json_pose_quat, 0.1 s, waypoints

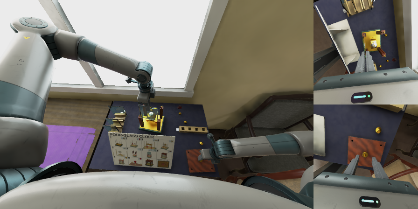R 265 -299 866, 0 0 -100, 9 -100 0, 50. L 478 80 1106, -1 0 -100, 99 -14 0, 5. Base. Camera 129 3 1636, 58 4 -81, 7 -100 0
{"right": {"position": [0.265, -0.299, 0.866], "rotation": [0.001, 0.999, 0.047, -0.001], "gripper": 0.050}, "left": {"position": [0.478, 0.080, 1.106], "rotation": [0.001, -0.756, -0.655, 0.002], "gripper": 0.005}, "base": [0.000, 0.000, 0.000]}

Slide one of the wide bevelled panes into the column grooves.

{"right": {"position": [0.265, -0.298, 0.867], "rotation": [-0.001, 0.999, 0.043, -0.002]}, "left": {"position": [0.478, 0.080, 1.066], "gripper": 0.000}, "base": [0.000, 0.001, 0.001]}
